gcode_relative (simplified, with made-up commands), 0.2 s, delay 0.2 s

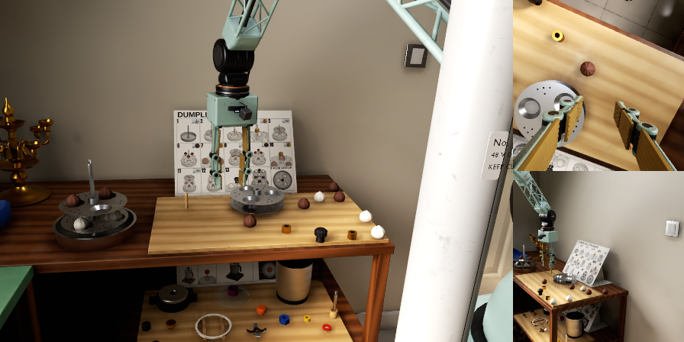R 850 280 138, 2 1 -100, -24 97 1, 60. Camera -272 401 546, 93 -16 -32, -16 -99 3

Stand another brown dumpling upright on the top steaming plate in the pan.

G91 G1 X-15.6 Y-15.5 Z-15.2 A0.1 B0.0 C1.2 S60.1
